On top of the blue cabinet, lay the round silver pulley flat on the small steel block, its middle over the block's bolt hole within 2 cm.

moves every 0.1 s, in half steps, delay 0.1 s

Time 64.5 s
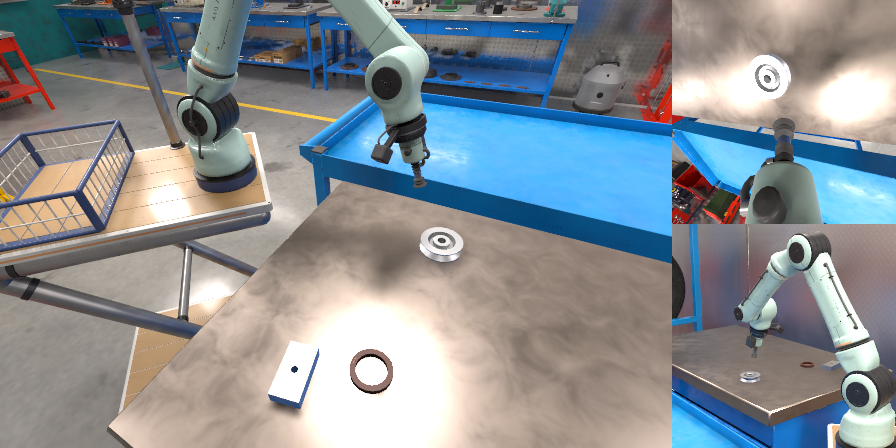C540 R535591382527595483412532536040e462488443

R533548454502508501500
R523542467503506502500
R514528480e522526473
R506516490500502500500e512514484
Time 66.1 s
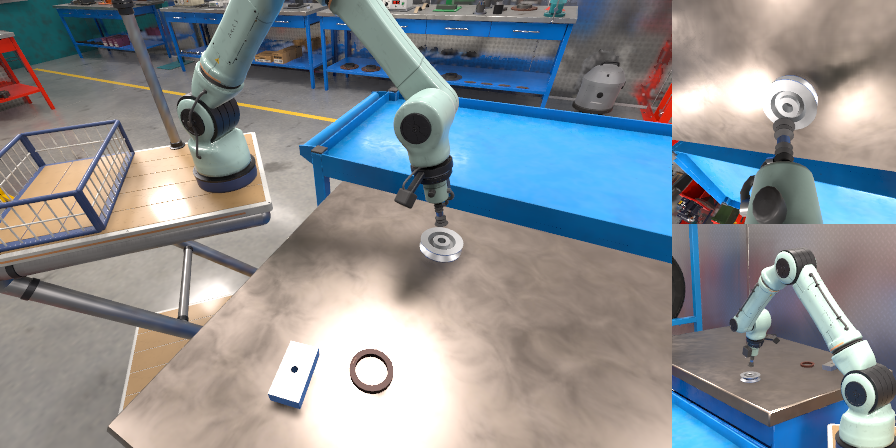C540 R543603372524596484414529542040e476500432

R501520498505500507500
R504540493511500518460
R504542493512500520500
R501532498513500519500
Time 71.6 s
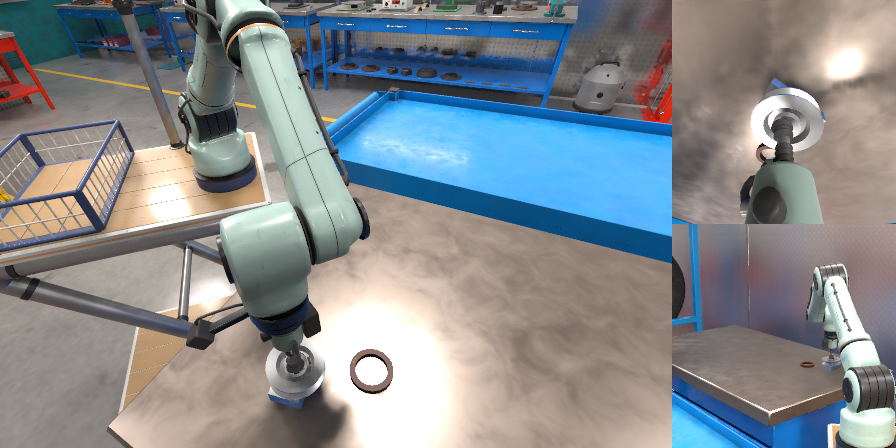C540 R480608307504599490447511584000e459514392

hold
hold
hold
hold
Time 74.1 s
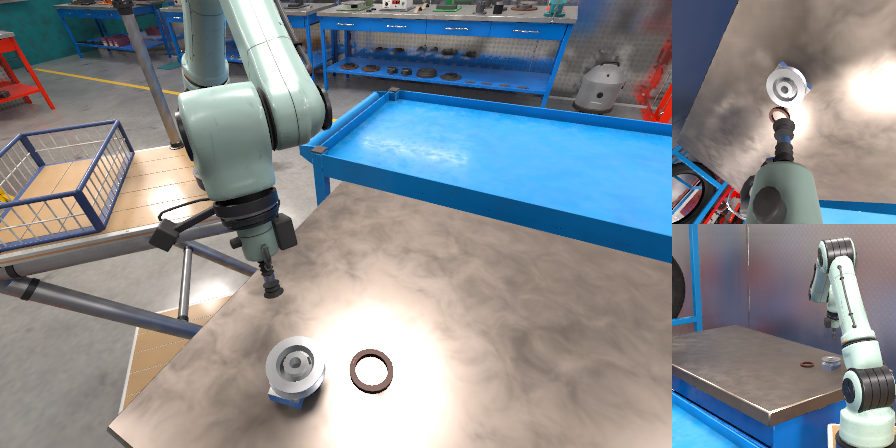C540 R476582316514594469449534579040e450493413

hold
hold
hold
hold
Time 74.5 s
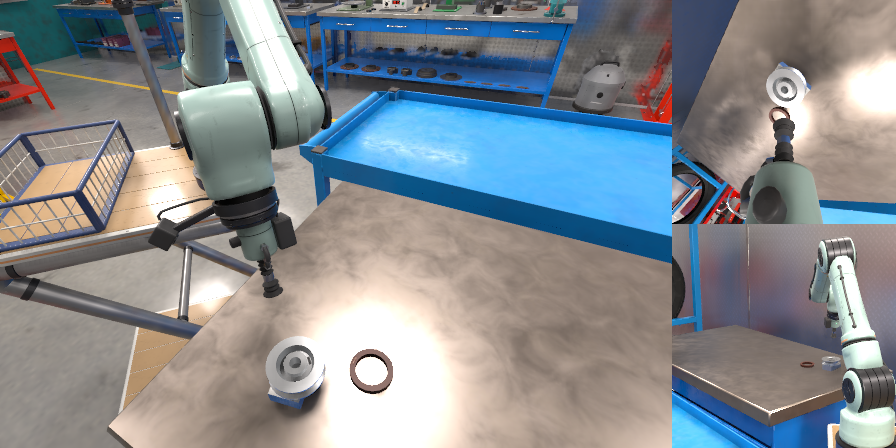C540 R475582316514594469449534579040e449493413

hold
hold
hold
hold
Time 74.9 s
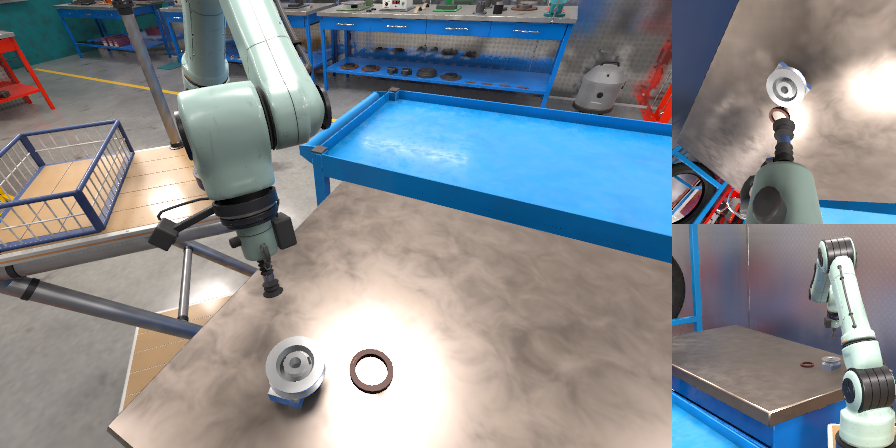C540 R475582316514594469449534579040e449493413

done
